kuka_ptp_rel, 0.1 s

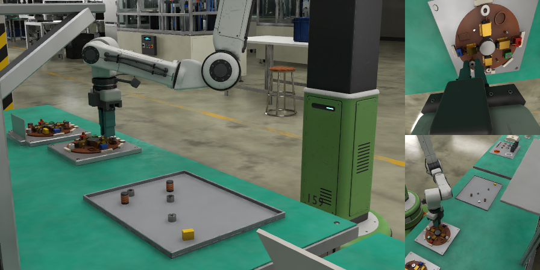R joints -31 11 75 102 -11 -104 -45, 605 -266 62, 1 0 -100, -1 -100 0, 14. Torso joints 602. Base. Camera 1264 1004 411, -60 -76 -25, -78 62 -1

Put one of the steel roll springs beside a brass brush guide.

PTP_REL {A1 -0.08, A2 -0.09, A3 0.04, A4 -0.33, A5 0.11, A6 0.35, A7 0.12}
GRIP(0.0)
